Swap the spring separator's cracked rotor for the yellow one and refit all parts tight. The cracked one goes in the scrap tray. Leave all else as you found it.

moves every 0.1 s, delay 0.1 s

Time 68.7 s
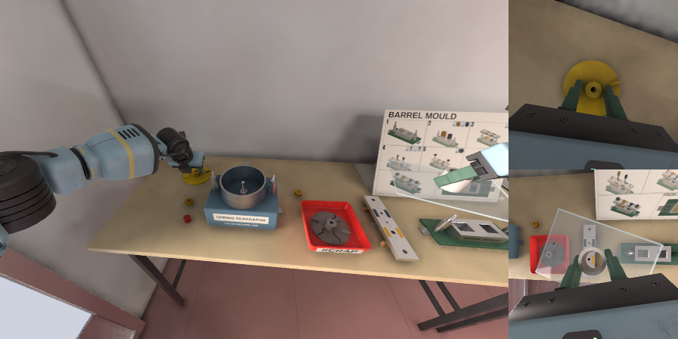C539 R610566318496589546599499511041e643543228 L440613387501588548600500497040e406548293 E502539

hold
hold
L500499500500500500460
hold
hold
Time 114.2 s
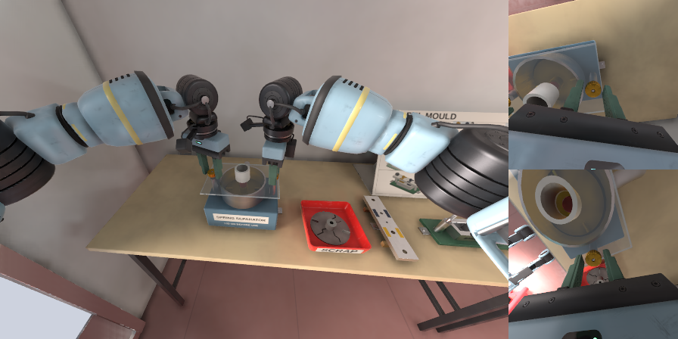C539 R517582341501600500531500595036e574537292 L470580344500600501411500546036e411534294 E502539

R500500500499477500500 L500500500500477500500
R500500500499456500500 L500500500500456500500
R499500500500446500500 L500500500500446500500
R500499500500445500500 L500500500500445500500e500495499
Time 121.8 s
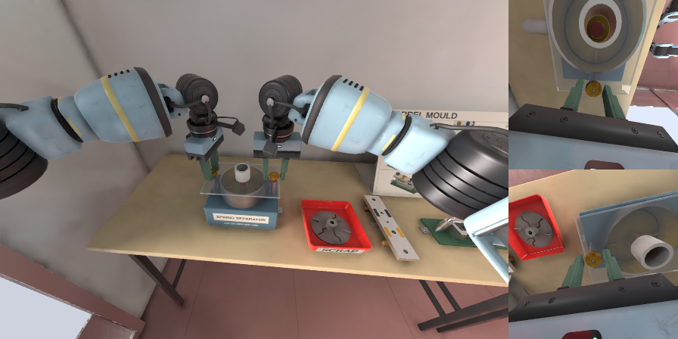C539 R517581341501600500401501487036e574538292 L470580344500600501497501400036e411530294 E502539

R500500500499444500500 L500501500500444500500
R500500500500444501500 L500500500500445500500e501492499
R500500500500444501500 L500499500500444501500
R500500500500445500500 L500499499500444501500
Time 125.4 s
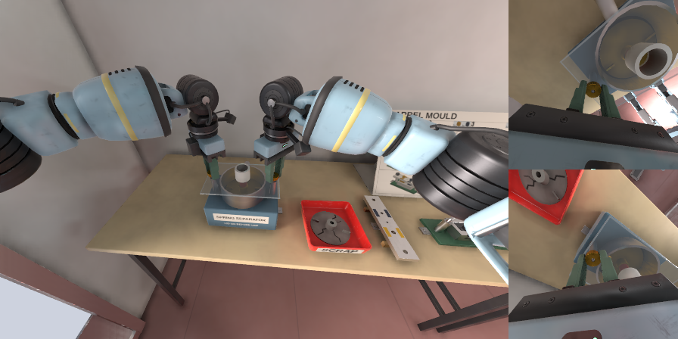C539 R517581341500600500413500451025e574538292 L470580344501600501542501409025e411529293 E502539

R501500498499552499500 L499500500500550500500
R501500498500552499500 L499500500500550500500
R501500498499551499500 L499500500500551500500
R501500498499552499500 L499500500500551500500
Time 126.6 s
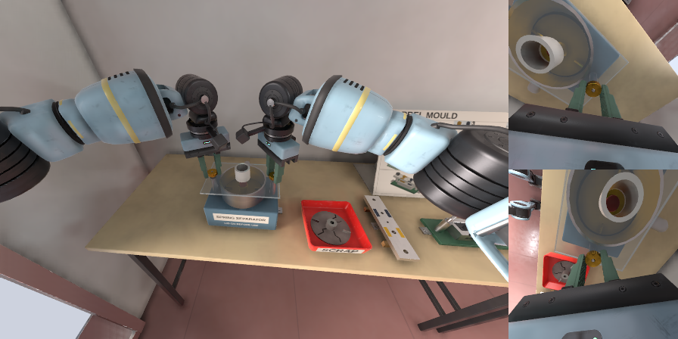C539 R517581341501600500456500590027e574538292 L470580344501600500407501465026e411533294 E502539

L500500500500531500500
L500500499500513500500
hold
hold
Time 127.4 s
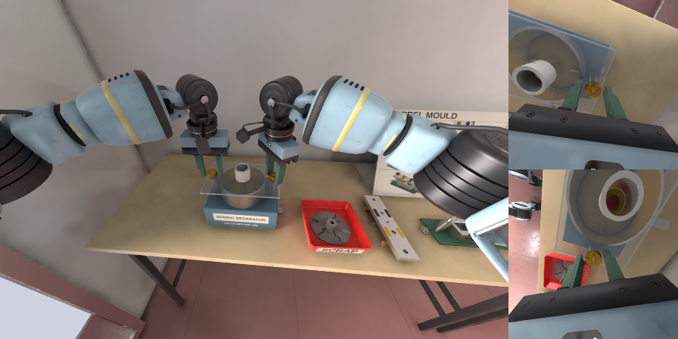C539 R517581341501600500457501590039e574538292 L470580344501600500400501501039e411534294 E502539

R499496500 L500495501
R499487500 L500486501
R503478499503499500511 L496477500503499500510
R509471497507498501500 L490471498507497500500
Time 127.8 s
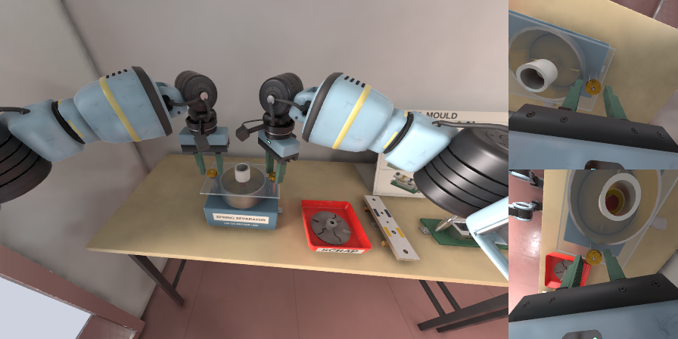C539 R517577341501600500457500590039e574535291 L470576344501600501400501501039e411531294 E502539

R519469493511497502522 L479469497511495499522
R530473488514497502500 L468474494514494498500
R537479486516497503506 L461479492516493498507e452492473
R539484484516496503500 L459483492516493498500e454493470
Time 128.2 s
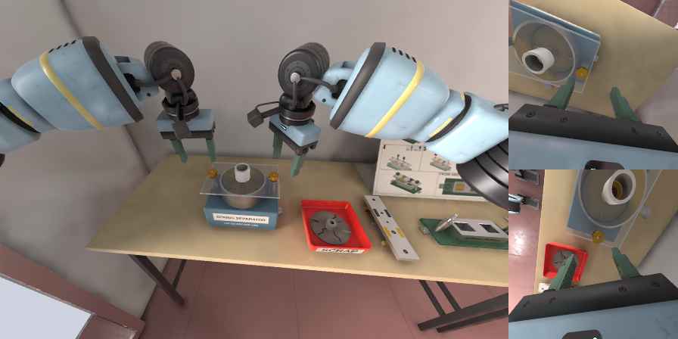C539 R525566337499599515454486588066e587531288 L461565342502599516400503495065e400527288 E502539

R535487486513497502500 L463488493513494498500e461498472
R526492489510498501500 L471492494510496498500e470503477
R515496494506498500500 L482495496506498499500
L492499499502499500500
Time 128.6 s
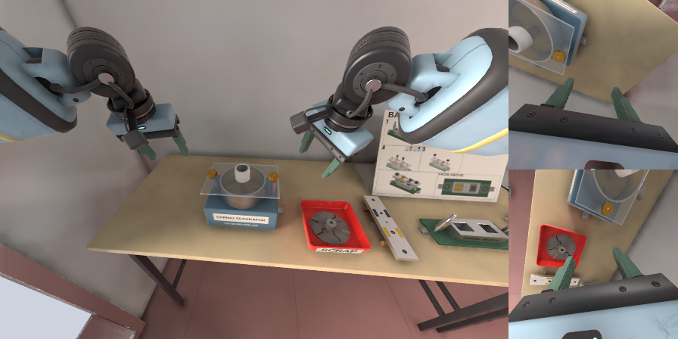C539 R539561332495593535451467581070e607531279 L445560339503593536401508487070e383526277 E502539

hold
R500500500 L501501501500500500500
L500500500
hold
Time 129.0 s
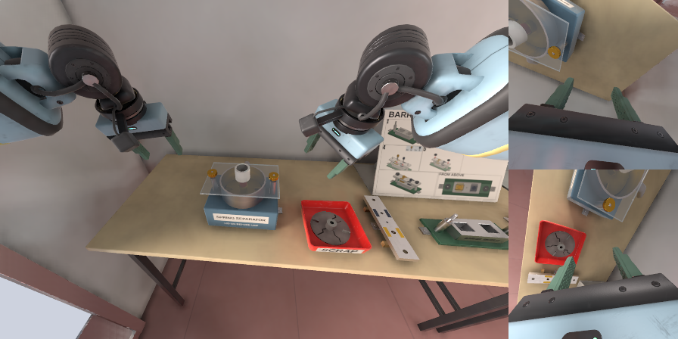C539 R541561331495593537450466580070e609531277 L444559339503592538401509487070e381527275 E502539

hold
hold
hold
hold
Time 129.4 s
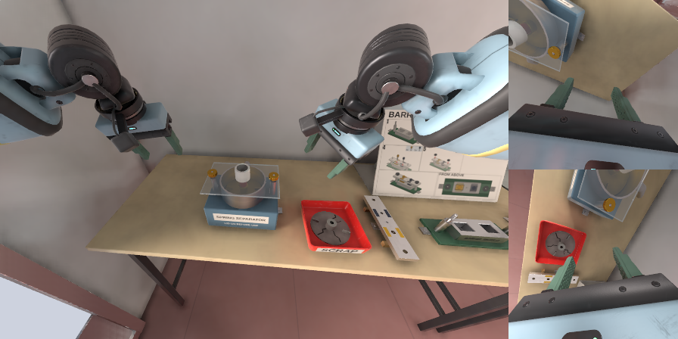C539 R541561331495593537450466580070e609531277 L443559339503592538401509487070e381527275 E502539

hold
hold
hold
hold
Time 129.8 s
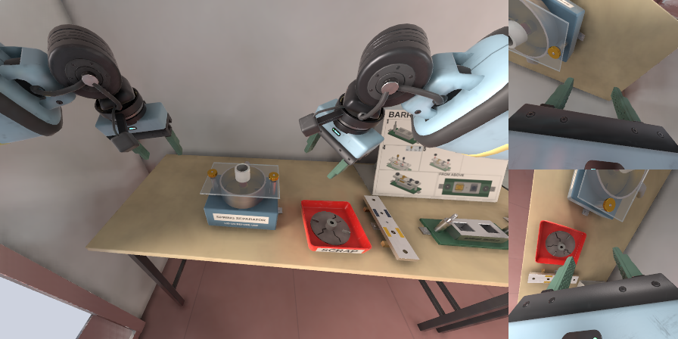C539 R541561331495593537450466580070e609531277 L443559339503592538401508487070e381527275 E502539

done
